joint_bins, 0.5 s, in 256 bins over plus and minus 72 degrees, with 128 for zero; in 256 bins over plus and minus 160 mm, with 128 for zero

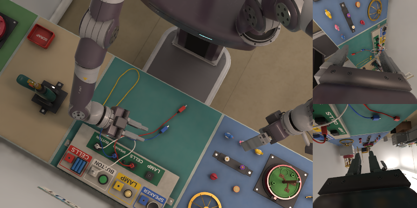R joints -3 56 59 29 -112 -70 38, 481 31 151, -14 86 -49, -99 -16 -1, 26. L joints 53 26 17 124 72 37 120, 340 346 259, 45 -36 -82, 73 -38 57, 94. Torso joints 825. Base. Camera 606 147 1385, -19 -10 -98, -48 87 1

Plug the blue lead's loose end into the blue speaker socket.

105 164 85 107 71 110 124 70 128 128 127 129 128 128 128 255 128 128 128 128
